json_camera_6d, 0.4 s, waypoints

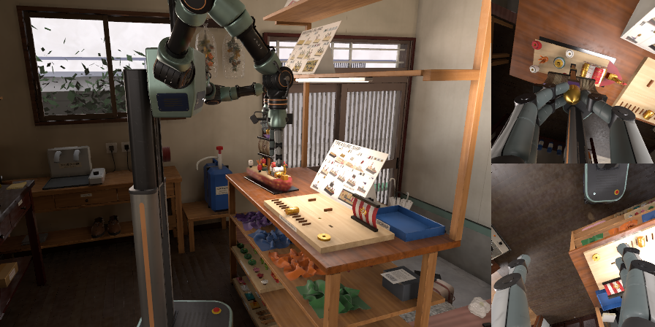R 97 -22 1061, 1 97 24, 2 -24 97, 126, tips 0 -75 146, 12 74 147, -12 74 147. L 131 -188 1938, 1 97 24, 61 18 -77, 16, tips 0 18 146, 12 -14 146, -12 -16 147. Base. Camera 593, -1 -97 -24
{"right": {"position": [0.097, -0.022, 1.061], "rotation": [-1.000, 0.005, 0.019, 0.017, -0.236, 0.972], "gripper": 0.126, "thumb": [0.000, -0.075, 0.146], "index": [0.012, 0.074, 0.147], "middle": [-0.012, 0.074, 0.147]}, "left": {"position": [0.131, -0.188, 1.938], "rotation": [0.790, -0.151, 0.595, 0.613, 0.181, -0.769], "gripper": 0.016, "thumb": [0.000, 0.018, 0.146], "index": [0.012, -0.014, 0.146], "middle": [-0.012, -0.016, 0.147]}, "base": [0.000, 0.000, 0.000]}

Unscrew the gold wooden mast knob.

{"right": {"position": [0.097, -0.022, 1.061], "rotation": [-1.000, 0.004, 0.019, 0.017, -0.236, 0.972], "gripper": 0.126, "thumb": [0.000, -0.075, 0.146], "index": [0.012, 0.074, 0.147], "middle": [-0.012, 0.074, 0.147]}, "left": {"position": [0.132, -0.188, 1.939], "rotation": [0.330, -0.225, 0.917, 0.944, 0.071, -0.322], "gripper": 0.001, "thumb": [0.000, 0.005, 0.141], "index": [0.012, -0.006, 0.143], "middle": [-0.012, -0.005, 0.144]}, "base": [0.000, 0.000, 0.000]}
